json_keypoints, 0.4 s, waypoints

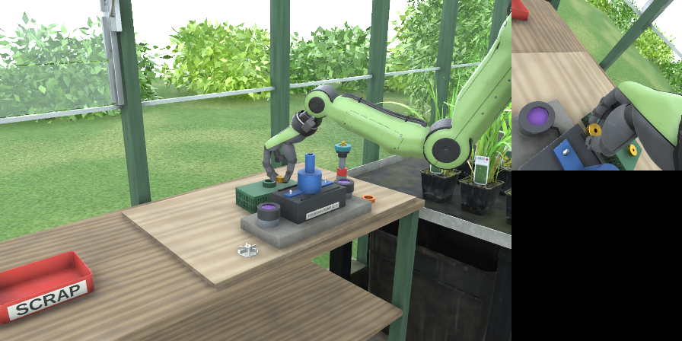R 599 -206 138, -1 -7 -100, 100 -5 0, 17, tips 15 30 124, 24 62 125, 6 62 126, -10 42 57. Base. Camera 219 758 486, 40 -86 -31, -91 -42 -2
{"arm": {"points": [599.5, -197.5, 257.6, 580.3, -204.8, 137.9, 617.5, -206.7, 137.9], "thumb": [15.2, 30.0, 124.3], "index": [23.8, 62.1, 125.4], "middle": [6.0, 62.2, 125.7], "ring": [-9.8, 42.1, 56.6]}, "base": [0.0, 0.0, 0.000]}

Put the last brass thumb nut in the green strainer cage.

{"arm": {"points": [674.7, -242.6, 241.7, 662.8, -249.5, 122.0, 684.4, -252.5, 122.0], "thumb": [17.2, 47.0, 119.3], "index": [22.4, 53.6, 122.3], "middle": [6.0, 53.7, 122.2], "ring": [-9.8, 42.0, 56.6]}, "base": [0.1, 0.0, 0.000]}
